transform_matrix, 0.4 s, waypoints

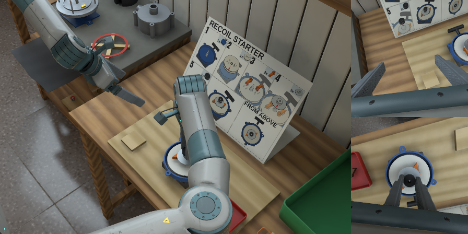R 648 -14 104, 0 0 -100, 19 98 0, 29. L 585 228 184, 59 -1 -81, -2 -100 0, 128. Base. Camera 265 -604 1089, 32 56 -76, 87 -50 0
right matrix: -0.982 0.189 0.001 0.648 0.189 0.982 0.002 -0.014 -0.001 0.002 -1.000 0.104; gripper: 0.029
left matrix: 0.806 -0.017 0.591 0.585 -0.012 -1.000 -0.011 0.228 0.591 0.002 -0.807 0.184; gripper: 0.128
base: 0.000 0.000 0.000

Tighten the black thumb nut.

right matrix: -0.363 0.932 0.001 0.647 0.932 0.363 -0.001 -0.014 -0.001 0.001 -1.000 0.104; gripper: 0.017
left matrix: 0.806 -0.017 0.591 0.585 -0.012 -1.000 -0.011 0.229 0.591 0.002 -0.807 0.184
